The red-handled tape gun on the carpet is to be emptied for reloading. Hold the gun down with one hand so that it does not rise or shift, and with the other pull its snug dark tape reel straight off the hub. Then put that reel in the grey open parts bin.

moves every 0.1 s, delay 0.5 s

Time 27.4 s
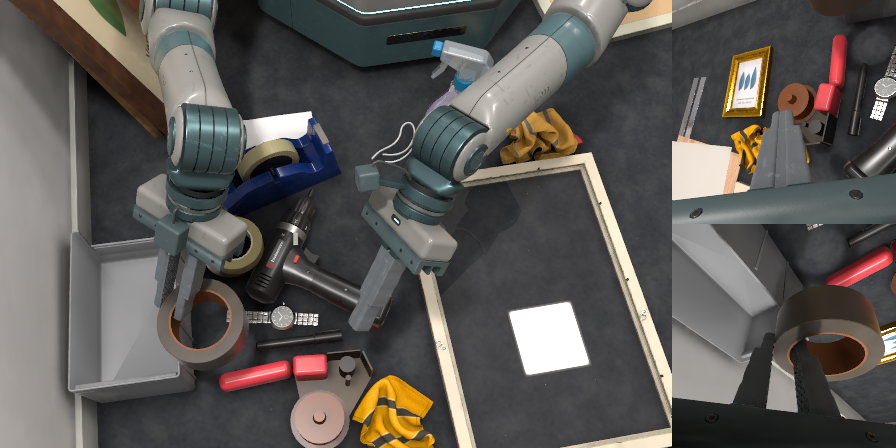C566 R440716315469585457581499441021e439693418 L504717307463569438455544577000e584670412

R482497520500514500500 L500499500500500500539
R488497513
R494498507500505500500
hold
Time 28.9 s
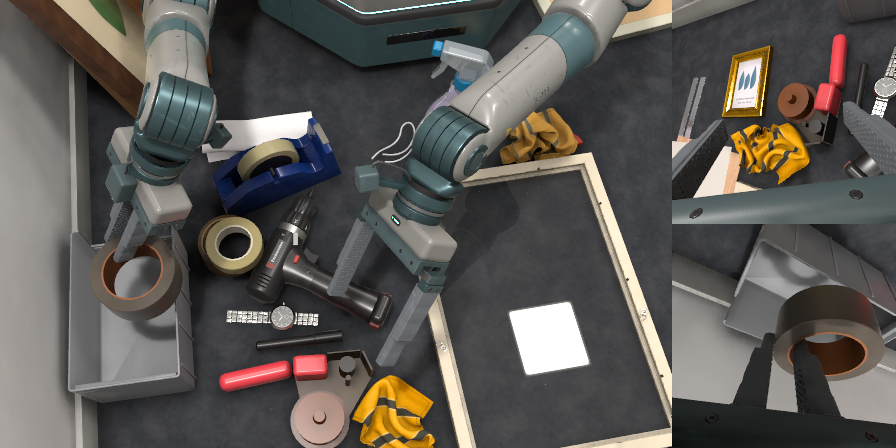C566 R423714332455585474550500413021e438696423 L504717306463570439455544577128e584669412

R478505491
R474519490
R480535492
R489549495
R495555498
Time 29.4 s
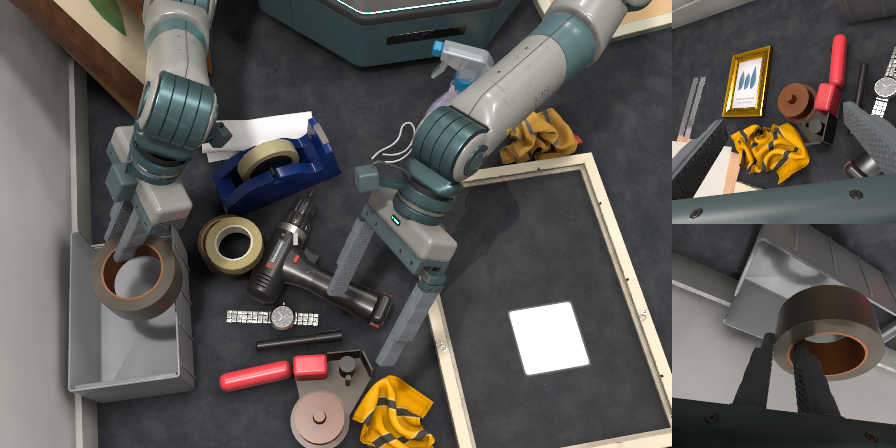C566 R423714332455585474550500413021e438696423 L504717306463570439455544577128e584669412

R499558500e504512517
R500557501
R500550501
R501541501
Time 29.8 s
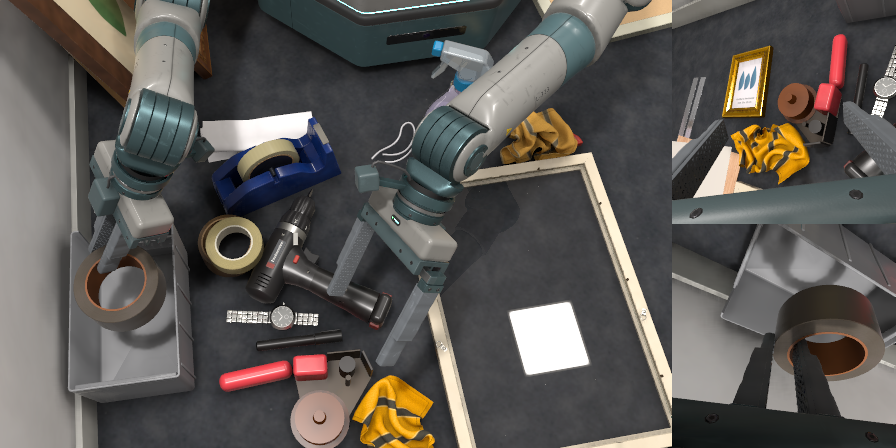C566 R415721329454585474550501413021e436696424 L504717306463570439455544577128e584669412

R501530501
R501523500
R501514501
hold
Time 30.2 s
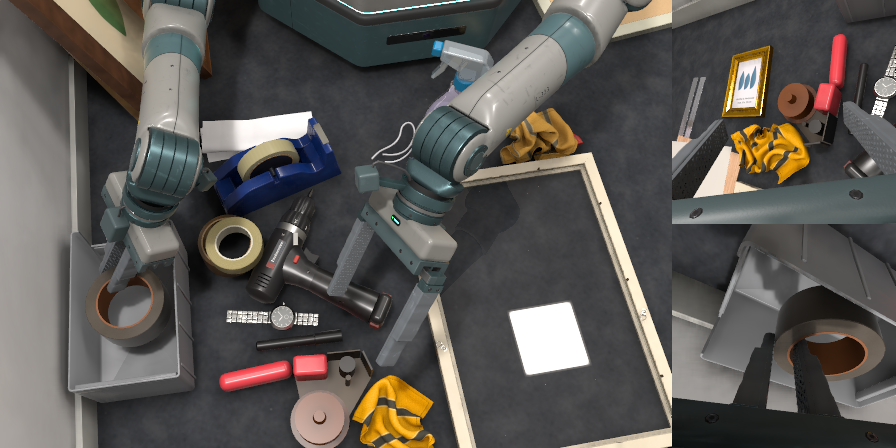C566 R414740328454585474550501413021e437700429 L504717306463570439455544577128e584669412

hold
hold
hold
R500498499499500500515
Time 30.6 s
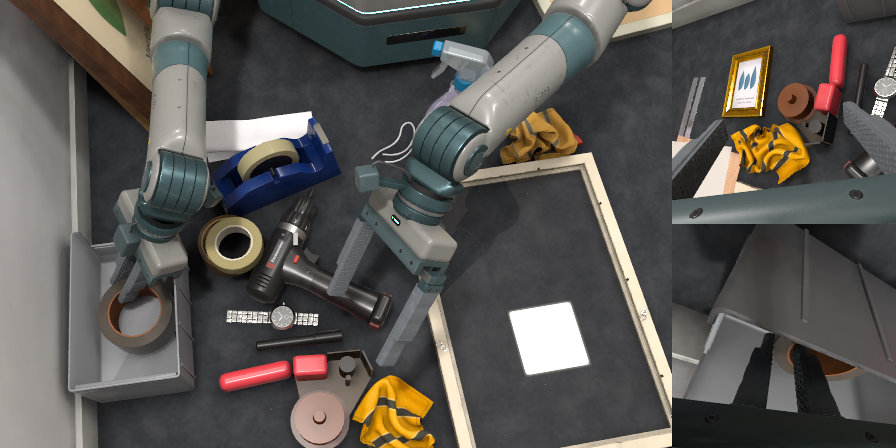C566 R414751328454585474550501413021e439701430 L504717306463570439455544577128e584669412

R501496499
R501488499
R501477500
R500464500
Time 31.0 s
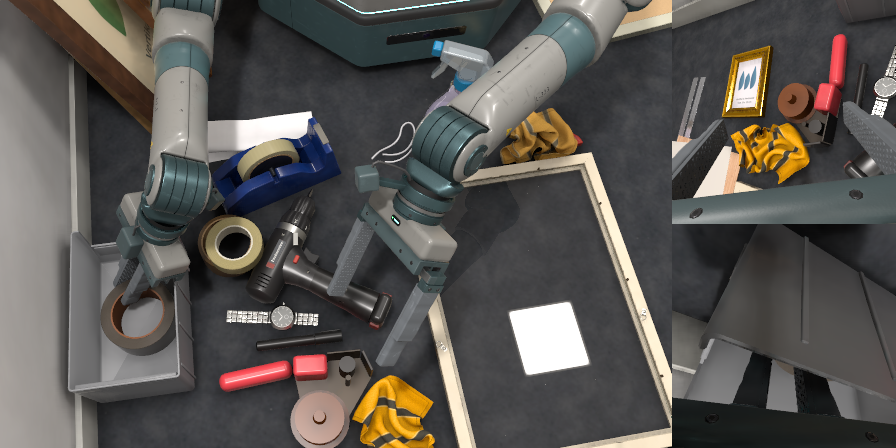C566 R415752328454585474550501413021e439701430 L504717306463570439455544577128e584669412

R500456500
R500448500e491491490
R500442500500500500507
R499438501
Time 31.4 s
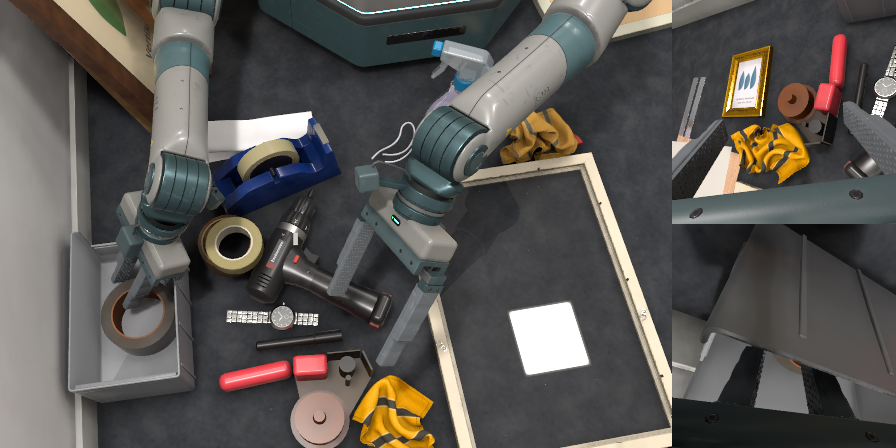C566 R415750328454585473550500413036e439701430 L504717306463570439455544577128e584669412

R500438501500500500540
R502444502501500500540
R504449503501500500540
R505460504501500500540
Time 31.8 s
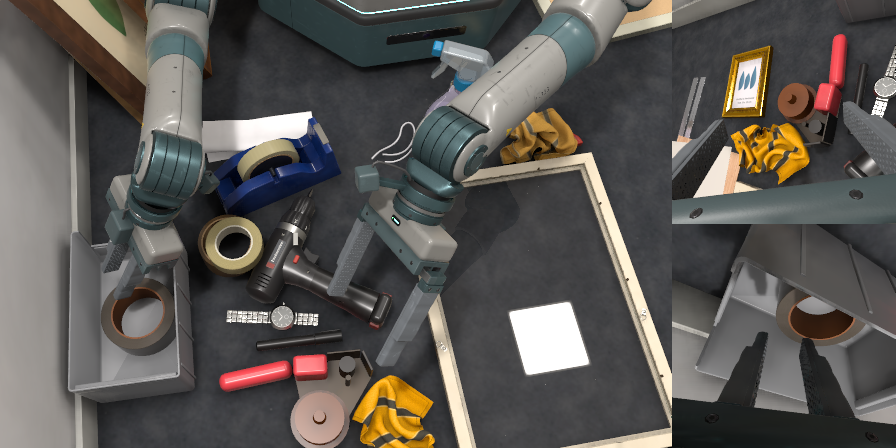C566 R415734328454585473550499414043e436699428 L504717306463570439455544577128e584669412

R504469503500500500540
R503482502
hold
hold
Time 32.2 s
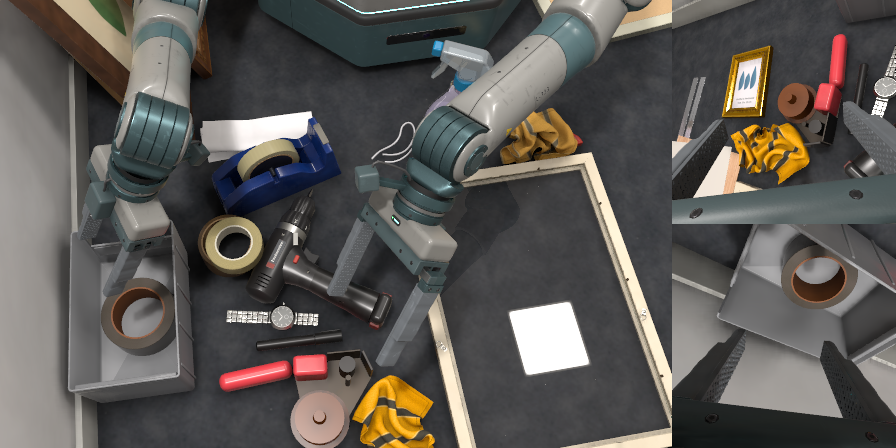C566 R415716329454585473551500414088e434695422 L504717306463570439455544577128e584669412

R500498500
hold
hold
hold
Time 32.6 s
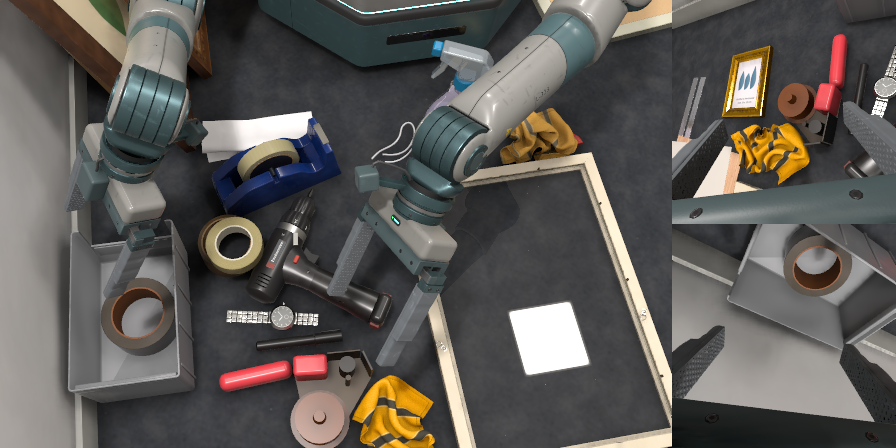C566 R416708329455585473551499414128e434693420 L504717306463570439455544577128e584669412

hold
hold
hold
hold
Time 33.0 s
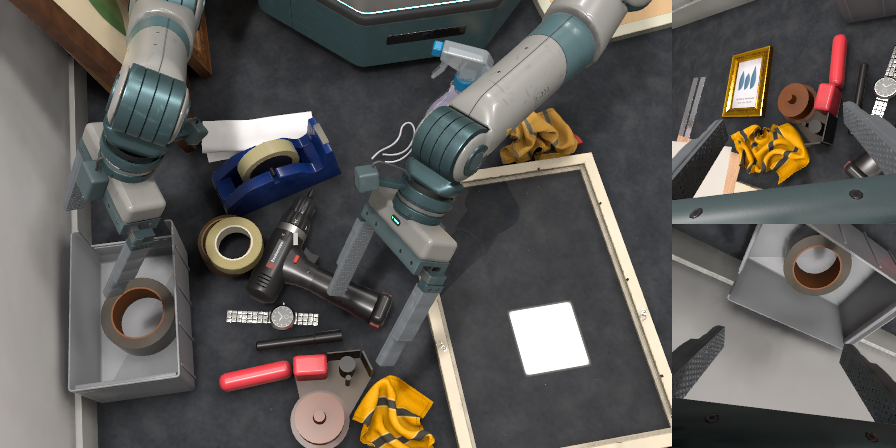C566 R416708329454585473551500414128e435693420 L504717306463570439455544577128e584669412

hold
hold
hold
hold
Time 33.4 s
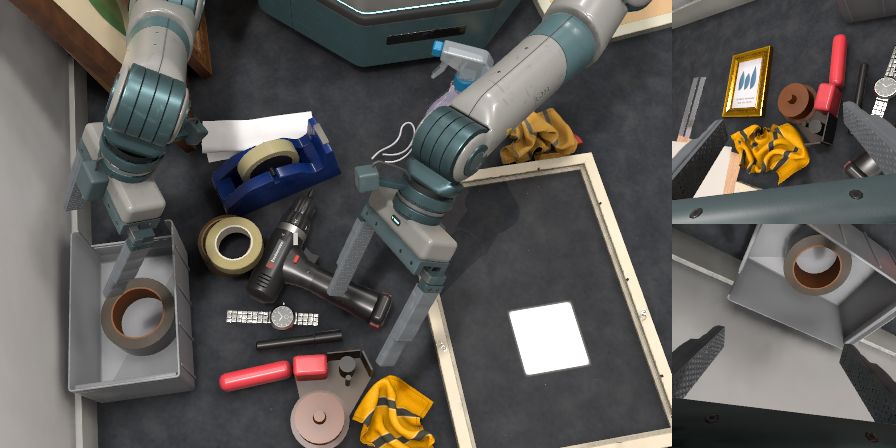C566 R416708329454585473551500414128e434693420 L504717306463570439455544577128e584669412

done
